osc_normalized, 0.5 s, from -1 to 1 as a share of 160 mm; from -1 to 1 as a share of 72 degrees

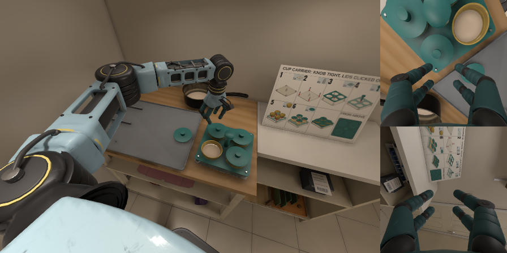R 471 -376 630, 98 8 -20, 20 2 98, 36, tips 19 -26 131, 19 26 131, -19 26 131, -19 -26 131. L 557 194 557, 1 0 -100, -89 46 -1, 39, tips 19 28 131, 19 -28 131, -19 -27 131, -19 27 131. Base. Head 32 49. Camera 120 40 1009, 56 35 -75, 52 -85 0

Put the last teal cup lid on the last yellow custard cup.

[0.000, 0.000, 0.000, 0.000, 0.000, 0.000, 0.36, 0.000, 0.000, 0.000, 0.000, 0.000, 0.000, 0.000, 0.000, 0.000, 0.000, 0.000, 0.000, -0.230, 0.390, -0.055, 0.003, 0.001, 0.263, 0.29, 0.000, 0.000, 0.000, 0.000, 0.000, 0.000, 0.000, 0.000, 0.000, 0.000, 0.000, 0.000, 0.000, 0.000, 0.000, 0.000, 0.000]
